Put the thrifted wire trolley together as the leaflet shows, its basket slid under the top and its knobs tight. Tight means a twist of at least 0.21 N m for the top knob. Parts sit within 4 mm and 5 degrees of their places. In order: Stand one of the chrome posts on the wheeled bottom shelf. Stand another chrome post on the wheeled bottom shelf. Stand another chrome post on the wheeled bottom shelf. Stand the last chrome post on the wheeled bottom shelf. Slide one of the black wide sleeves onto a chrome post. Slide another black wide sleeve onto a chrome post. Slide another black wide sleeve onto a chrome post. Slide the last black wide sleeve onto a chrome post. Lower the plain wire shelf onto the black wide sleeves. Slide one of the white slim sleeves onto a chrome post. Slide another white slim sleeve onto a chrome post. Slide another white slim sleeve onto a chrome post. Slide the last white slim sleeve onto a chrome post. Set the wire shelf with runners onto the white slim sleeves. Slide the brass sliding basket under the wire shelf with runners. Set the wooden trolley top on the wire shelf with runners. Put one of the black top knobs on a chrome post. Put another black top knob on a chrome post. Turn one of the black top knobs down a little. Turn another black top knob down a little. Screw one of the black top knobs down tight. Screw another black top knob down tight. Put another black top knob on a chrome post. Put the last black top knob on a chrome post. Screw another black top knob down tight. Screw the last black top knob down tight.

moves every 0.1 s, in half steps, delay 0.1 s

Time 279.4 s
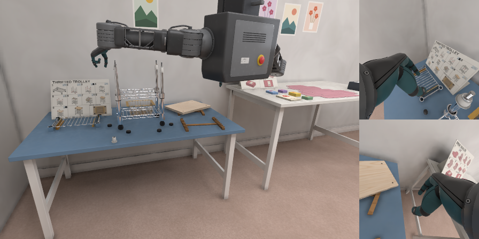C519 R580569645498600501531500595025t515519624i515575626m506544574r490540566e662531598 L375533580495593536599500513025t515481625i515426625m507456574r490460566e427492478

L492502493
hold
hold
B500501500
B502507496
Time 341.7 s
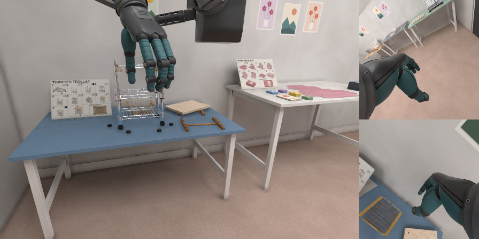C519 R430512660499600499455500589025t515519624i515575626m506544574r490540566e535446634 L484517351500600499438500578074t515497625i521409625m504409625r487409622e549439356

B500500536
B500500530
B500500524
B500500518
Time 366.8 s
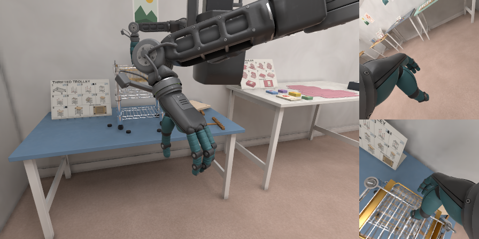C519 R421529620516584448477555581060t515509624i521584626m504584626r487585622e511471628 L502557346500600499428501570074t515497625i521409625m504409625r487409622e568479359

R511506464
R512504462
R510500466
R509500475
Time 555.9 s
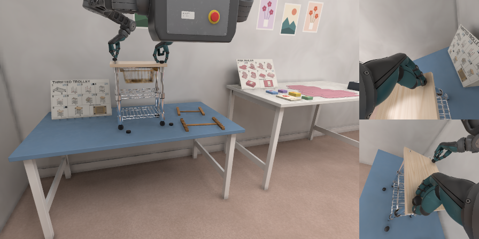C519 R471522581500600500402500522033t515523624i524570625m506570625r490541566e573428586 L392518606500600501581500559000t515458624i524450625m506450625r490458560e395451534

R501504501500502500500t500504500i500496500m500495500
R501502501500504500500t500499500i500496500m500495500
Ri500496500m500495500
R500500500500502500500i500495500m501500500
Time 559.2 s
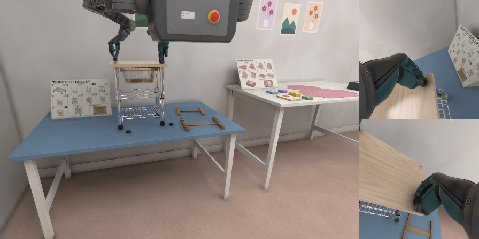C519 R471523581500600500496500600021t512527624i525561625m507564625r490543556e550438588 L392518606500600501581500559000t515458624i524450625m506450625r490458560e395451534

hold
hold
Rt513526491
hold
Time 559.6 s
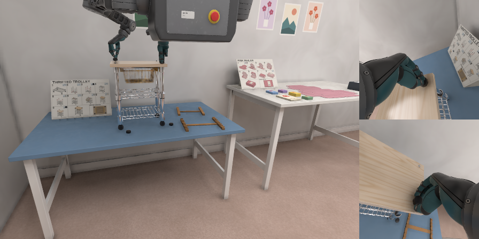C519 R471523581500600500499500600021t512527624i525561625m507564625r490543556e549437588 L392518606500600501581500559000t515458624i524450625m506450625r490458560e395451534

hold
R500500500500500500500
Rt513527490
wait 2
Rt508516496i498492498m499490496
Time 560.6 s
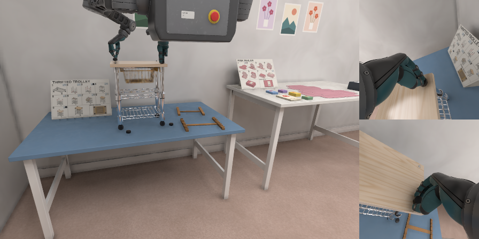C519 R471523581500600500499500600024t516526624i525562625m506566626r490543556e549437588 L392518606500600501581500559000t515458624i524450625m506450625r490458560e395451534

Rt500491500i500513500m500509499r500499505
R501500499t501495500i499512500m500507500r500499505
Rt501499501i499505500m500503500r500499506
Ri499500500r500499505
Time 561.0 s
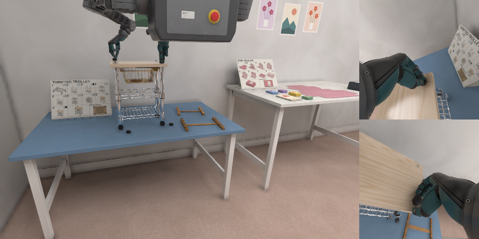C519 R471522581500600500500500600043t514517624i525575625m506575625r490542560e549437588 L392518606500600501581500559000t515458624i524450625m506450625r490458560e395451534

Rr500499504
hold
R500498500
Rr500500501
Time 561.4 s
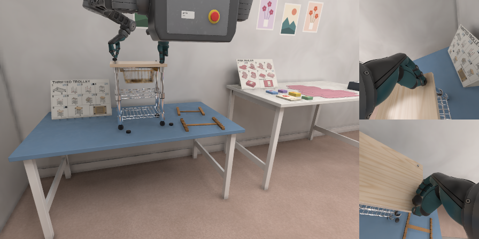C519 R471523581500600500500500600042t514518625i524575625m506575625r490540565e549437588 L392518606500600501581500559000t515458624i524450625m506450625r490458560e395451534

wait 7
R500502500
hold
hold
hold
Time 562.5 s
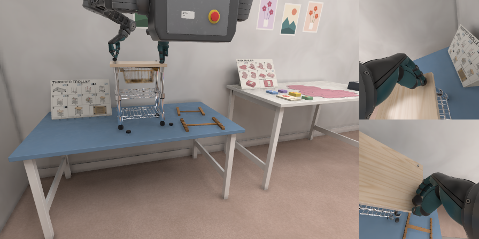C519 R471523581500600500500500600042t514519625i524575625m506575625r490540566e549437588 L392518606500600501581500559000t515458624i524450625m506450625r490458560e395451534

L500496500t501498499i499501500m501500500
L500492500t501507500i501492501m501491501r500501502
L500484500t501520501i500480501m501479502r500501505
L500480500t500525500i501478500m500476500r500501505
L500482500i500480499m500481499
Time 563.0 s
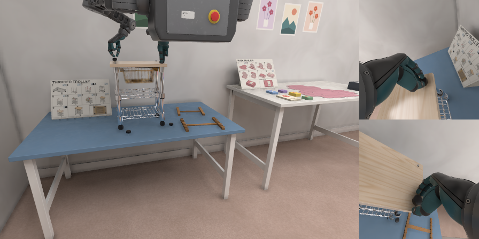C519 R471523581500600500500500600042t514519625i524575625m506575625r490540566e549437588 L392516606500600501581500559018t516469625i525438627m507436627r490459563e395450534

L500488500i499489499r500500502
L500494500
hold
hold
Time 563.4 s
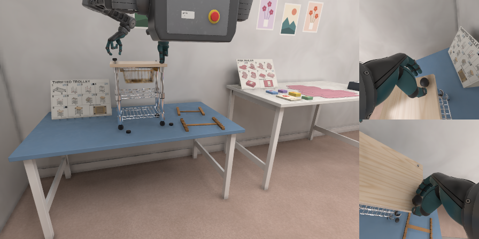C519 R471523581500600500500500600042t514519625i524575625m506575625r490540566e549437588 L392514606500600501581500559046t516484624i524423625m507422625r490460566e395449533

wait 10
L497504497t500498500i500501500m500501500
L494510495t500492500i500504500m499503500r500500498
L493520493t500498500i500501500m500501500r500500499
L496524496499500499500t500492499i500505499m500504499r500500498
L497526497t500499500i500502500m500501500r500500501
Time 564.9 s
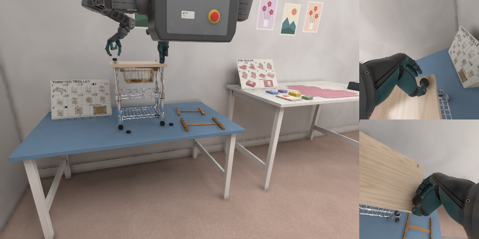C519 R471523581500600500500500600042t514519625i524575625m506575625r490540566e549437588 L391516605500600501581500559040t516479624i523425625m506424625r490460565e394450533

L499524499t500493499i500505499m500504499r500500499
L500520500t499504501i500499501m500500501r500500501
L500514500
L500508500
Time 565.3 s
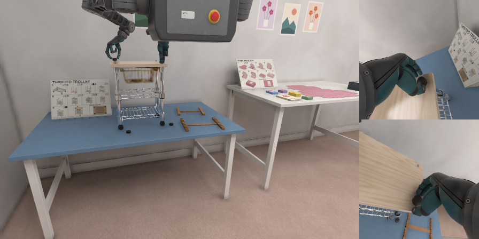C519 R471523581500600500500500600042t514519625i524575625m506575625r490540566e549437588 L391521604500600500581500559033t515475623i523428625m506427624r490460565e394452533

hold
hold
hold
R500492500 L500500500500498500500t500499500i500501500m500501500
R500482500 L500500500500494500500
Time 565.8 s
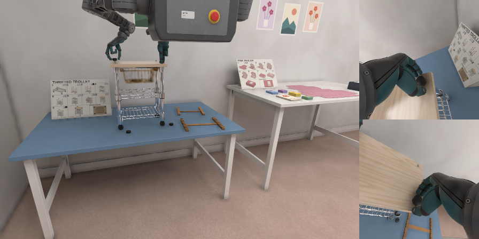C519 R471523581500600500500500600042t514519625i524575625m506575625r490540566e549437588 L391522604500600500581500559039t515480624i524426626m506426625r490460566e394453533

R500470500 L501500501500480500500
R500462500 L501500501500460500500
R500466500 L500502500499428499500e546510535
R500476500 L500502500499404499500
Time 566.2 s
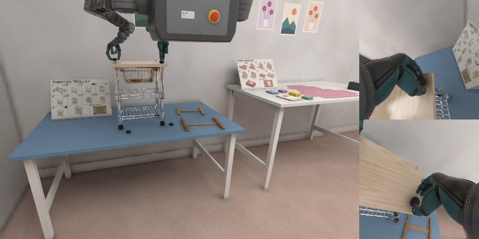C519 R471517581500600500500500600042t514519625i524575625m506575625r490540566e551435587 L391522604500600500572500569038t515479624i524427626m506427625r490460566e396454535

R500486500 L501498501500418500500
L501500499499448499500
L500500497499478499500
L500500500499492501500
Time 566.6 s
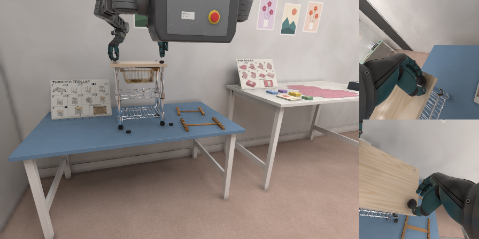C519 R471514581500600500500500600042t514519625i524575625m506575625r490540566e552434587 L391522604500600500527500596038t515479624i524427626m506427625r490460566e405458541

hold
L500500500
hold
hold
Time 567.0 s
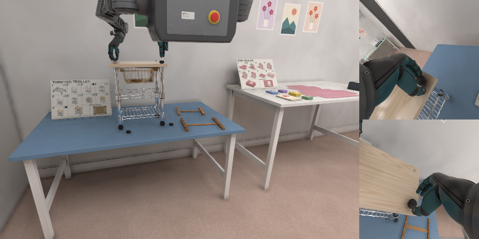C519 R471514581500600500500500600042t514519625i524575625m506575625r490540566e552434587 L391522604500600500524500597038t515479624i524427626m506427625r490460566e406459542

L499500501500502500500t500495500i500507500m500505500
L499500501500504500500
L500500500500506500500i500507499m500505500
L500500500500508500500t500496500i500507499m500505500
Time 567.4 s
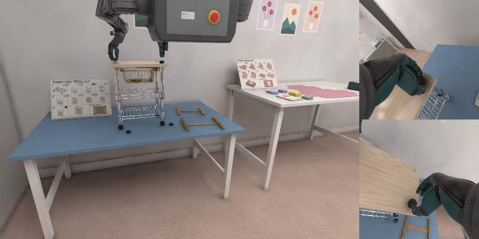C519 R471514581500600500500500600042t514519625i524575625m506575625r490540566e552434587 L391522604500600500525500597030t515476624i524432626m506430626r490460566e406459542

L500500500500516500500t500496500i500502500m500505500
Re501500501 L501500501500532500500t500501500i500501500m500506500e481480488
Re499492499 L500498500503566500500t500496499i500503499m500502499
L500498500503598500500t500490497i499506498m500504498r500500498
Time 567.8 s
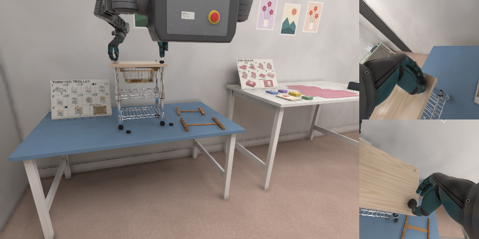C519 R471514581500600500500500600042t514519625i524575625m506575625r490540566e552434587 L391522604500600500536500593026t515475625i524434626m506435626r490460566e404457541

L500498500501618501500t501484496i499507498m500504497r500500497
L500498500501620501500t500484496i499508498m500505498e438456443
L499498501501620501500t500484496i499509498m500506498r500500497
L499496501501620501500t500483495i499510497m500507497r500500497e439464427
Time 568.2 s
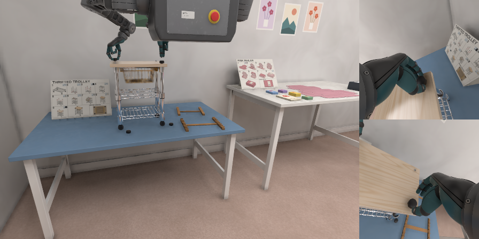C519 R471514581500600500500500600042t514519625i524575625m506575625r490540566e552433587 L391522604500600500590500544023t516473624i524435625m506436625r490460563e392449531

L500496500501620501500
L500496500501620501500i498509497r500499497e438484407
L497496500503620500500
L499494501503618500500e450500408
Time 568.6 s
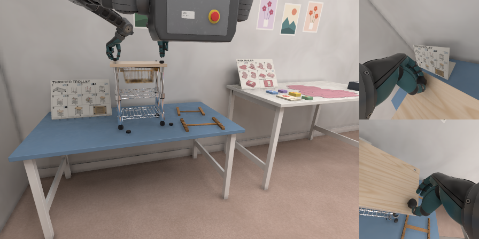C519 R471514581500600500500500600042t514519625i524575625m506575625r490540566e552433587 L391522604500600500593500464022t515473624i524436625m507436625r490459560e380444516

L497494500503608500500r500499498
L497494503501598501500
L497494503501588499500
L497494503501578499500r500499499e490504472
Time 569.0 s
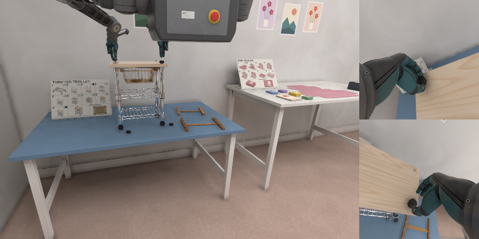C519 R471514581500600500500500600042t514519625i524575625m506575625r490540566e552433587 L391523604499600499542500409023t515473624i524435625m507435625r490458557e372445500

L497494503501570499500
L496494504501566499500
L496494504501566499500
L497494503501568501500e496548504
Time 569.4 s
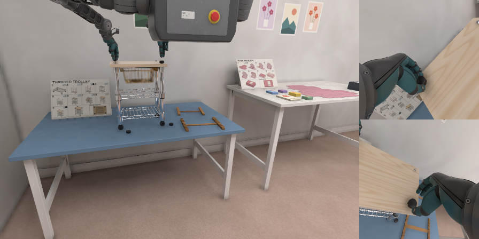C519 R471514581500600500500500600042t514519625i524575625m506575625r490540566e552433587 L391523604500600499493499400023t515473624i524435625m507435625r490457556e371447496

L499494501501570501500e498560509
Re500498500 L499494501503574500500e504564520
L499494501503584500500
L499494501503596500500
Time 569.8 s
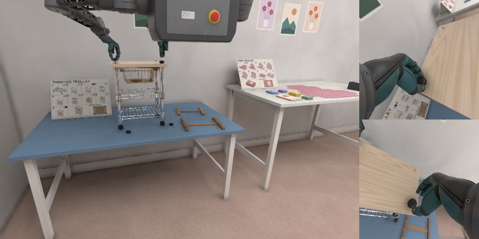C519 R471514581500600500500500600042t514519625i524575625m506575625r490540566e552433587 L391523604500600499448499415023t515473624i524435625m507435625r490457556e370457498

L500494503501608501500
L500496503501616501500
L500498503501620501500
L501498501501620501500e599500630
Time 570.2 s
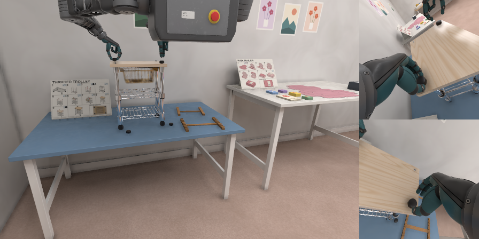C519 R471514581500600500500500600042t514519625i524575625m506575625r490540566e551433587 L391523604500600500405500469023t515473624i524435626m507435625r490457556e378464513

L501498501500610503500
L500500500500594503500
L501500499500560503500t502484496
L500498497497528503500
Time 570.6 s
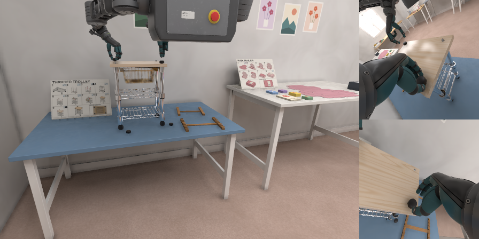C519 R471514581500600500500500600042t514519625i524575625m506575625r490540566e551433587 L391522605501600501409501542022t515473624i524435625m507435625r490457556e398464536

Lt501486497m499506498
Lt500490498i499508498m499505499r500500499
Lt500489497
L499500501
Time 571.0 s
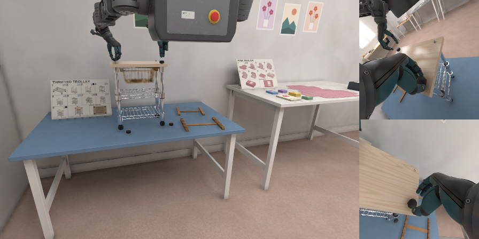C519 R471514581500600500500500600042t514519625i524575625m506575625r490540566e551433587 L391522604501600500415501553023t515473624i524435625m506435625r490457556e404465540

Lt501490498i499506498m500504498
L500500500501498501500t500496499i499503499m500502499
L500500500500496500500t500501500i500499500m500499500
L499498499500482500500t500503500i500497500m500497500
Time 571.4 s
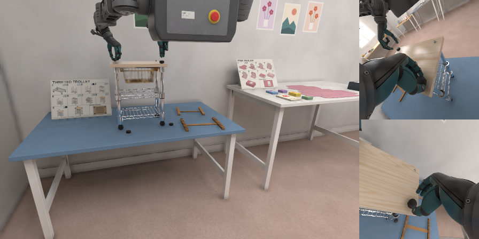C519 R471514581500600500500500600042t514519625i524575625m506575625r490540566e552433587 L391522605500600500415500553023t515473624i524435625m506435625r490457555e404464540

L501498501500466500500t500505500i500495500m500495500
L496498499500436500500t500507500i500492500m500492500r500502504e409496425
L496498499499408499500t500504500i500495500m500494500r500503506
L497496497499388499500t500501500m500497500r500503507
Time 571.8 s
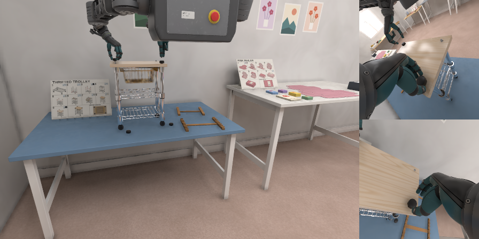C519 R471514581500600500500500600042t514519625i524575625m506575625r490540566e552433587 L391522605499600500405499532034t515478624i524430626m506430626r490457556e394464533

L500496500500380497500r500501506e407492370
L500498500500382497500r500500505
L500498500500388497500e445472396
L500500500501398499500
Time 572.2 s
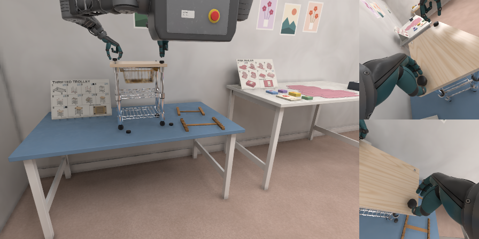C519 R471514581500600500500500600042t514519625i524575625m506575625r490540566e551432587 L390522604499600499410499456038t515480624i524427625m506427626r490460564e376463510

L501498499501408499500
L500498500501418499500
L501500501501424499500e491468468
L500502500501428499500
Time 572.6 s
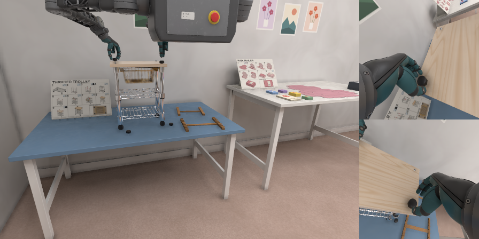C519 R471514581500600500500500600042t514519625i524575625m506575625r490540566e552433587 L391522604500600499455499410038t515479624i524427625m506427626r490460566e370457496

L501500499500428500500
L500502500499428499500e503476505
L501500501499424499500
L500500503500418500500
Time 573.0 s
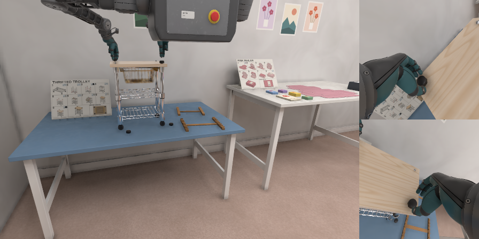C519 R471514581500600500500500600042t514519625i524575625m506575625r490540566e551433587 L391522604500600499503499400038t515479624i524427625m506427626r490460566e370452495

L500500500500412500500
L501500501500400500500e522494557
L501502501499386499500
L501500501499378499500e545492591
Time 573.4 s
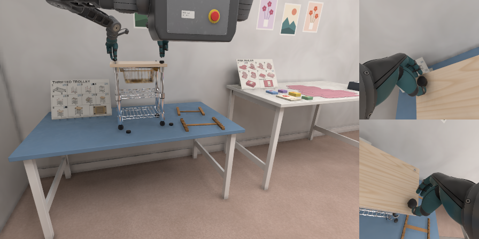C519 R471514581500600500500500600042t514519625i524575625m506575625r490540566e551432587 L391522604501600500559499419038t515479624i524427625m506427626r490460566e372451502

L501502499499378499500
L501502499497378500500
L503504500496378499500e567518591
L503502500496378499500
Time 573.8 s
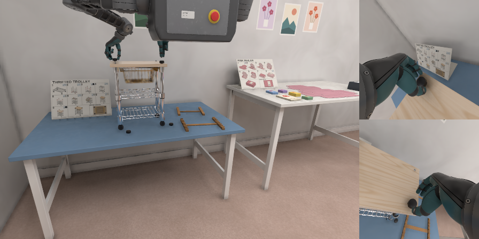C519 R471514581500600500500500600042t514519625i524575625m506575625r490540566e551432587 L390522604500600501599500489038t515479624i524427625m506427626r490460566e382451519

L503500500496378499500
Re500502500 L503504497494378498500e575518569
L504504498497382497500e578504563
Re500498500 L501500501499396499500e570500551
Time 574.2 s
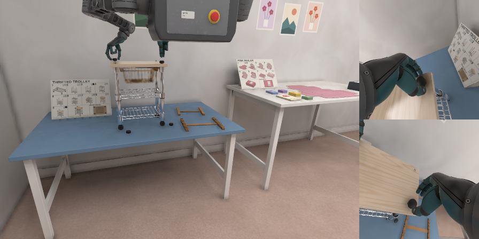C519 R471514581500600500500500600042t514519625i524575625m506575625r490540566e551433587 L391522604500600500574500567038t515479624i524427625m506427626r490460566e395456534

L500500500499418499500
L500500500499452501500
hold
L500500500500498500500
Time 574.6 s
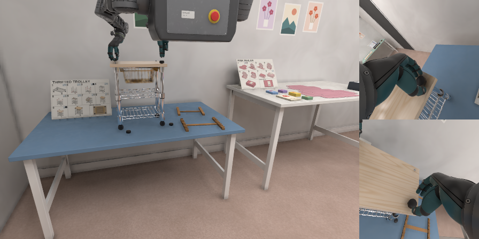C519 R471514581500600500500500600042t514519625i524575625m506575625r490540566e551432587 L391522604500600500525500597038t515479624i524427625m506427626r490460566e406458542

hold
hold
hold
L500500500500502500500t500495500i500505500m500505500
L500500500500504500500
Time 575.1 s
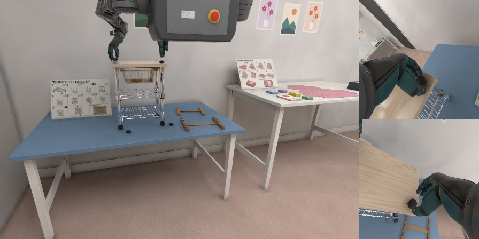C519 R471514581500600500500500600042t514519625i524575625m506575625r490540566e551432587 L391522604500600500524500597038t515479624i524427625m506427626r490460566e407458542

L500500500500504500500t500495500i500506500m500506500
L500500500500506500500t500496500i500506500m500506500
L500500500500516500500t500496500i500506500m500506500
L500500500500534500500t500501500i500501500m500506500
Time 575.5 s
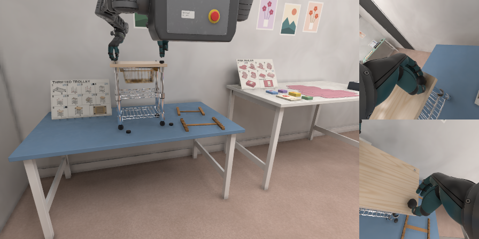C519 R471514581500600500500500600042t514519625i524575625m506575625r490540566e551432587 L391522604500600500527500596026t515474624i524433626m506433626r490460566e406457542

L500500500501568501500t500494499i499503499m500502499e463464475
L500500500501598501500t500486496i499506498m500504497r500500497
L500498500501616501500t500483496i499507498m500504497
L499498501501620501500t500483495i499508497m500506497r500500497e438452440
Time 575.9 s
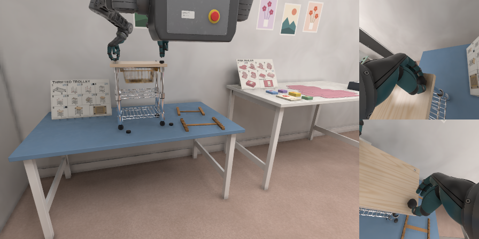C519 R471514581500600500500500600042t514519625i524575625m506575625r490540566e551432587 L391522604500600500564500577024t516474624i524435626m506436625r490460565e399452537

L499498501503620500500i498509497m500507497r500500497
L497496500501620501500e437464426
L497496500501620501500r500500497
L499496501501620501500e439484412
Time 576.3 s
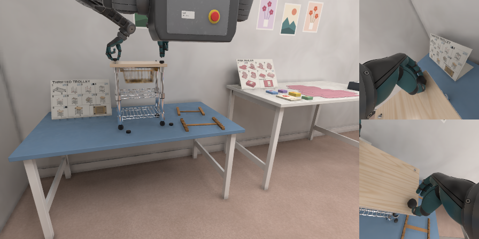C519 R471514581500600500500500600042t514519625i524575625m506575625r490540566e552432587 L391523604500600500600500504023t515473624i524435625m506436625r490460561e387444525

L499494501503620500500r500499497
L499494501503620500500
L499494501503612500500
L497494503503602500500r500499498
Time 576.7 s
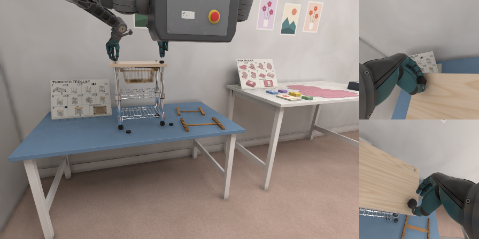C519 R471514581500600500500500600042t514519625i524575625m506575625r490540566e552432587 L391523604500600499570499429022t515473624i524435625m506436625r490459558e375443507

L497494503503590500500
L497494503501580499500
L497494503501570499500
L496494504501566499500
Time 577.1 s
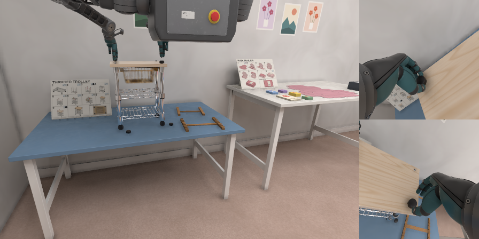C519 R471514581500600500500500600042t514519625i524575625m506575625r490540566e552432587 L391523604500600499513499401023t515473624i524435625m506436625r490458556e371446497

L496494504503566500500e496530496
L497494503501568501500e496550502
L499494501501570501500e499558510
Re500502500 L499494501503576500500e507558525
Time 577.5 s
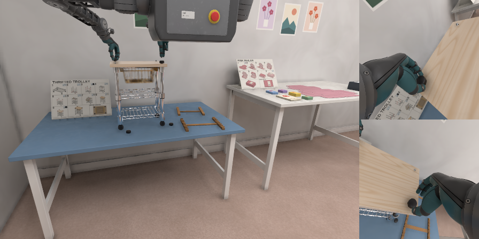C519 R471514581500600500500500600042t514519625i524575625m506575625r490540566e551432587 L391523604500600499468499405023t515473624i524435625m506436625r490458556e370453496

L499494501503588500500
L499494501501598501500
L500494503501610501500
L500496503501616501500
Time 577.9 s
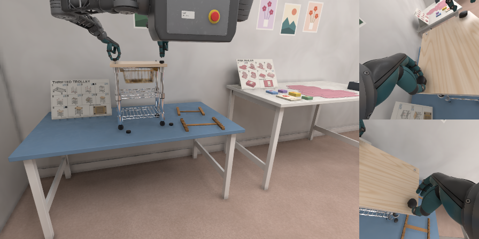C519 R471514581500600500500500600042t514519625i524575625m506575625r490540566e551433587 L391523604500600500421500438023t515473624i524435625m506436625r490458556e373462504

L501498501501622501500
L501498501501618501500
L501498501499592501500
L501498499497560503500
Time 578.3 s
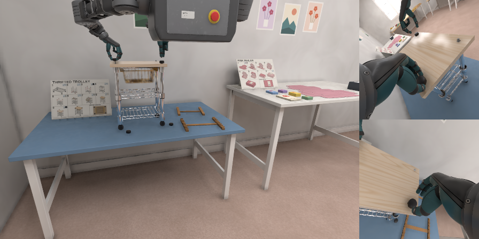C519 R471514581500600500500500600042t514519625i524575625m506575625r490540566e551433587 L391523604501600501401501514022t516472624i524435625m506436625r490458556e388466526

L500498497497530503500
Lt499484496m500506498r500499500
hold
hold
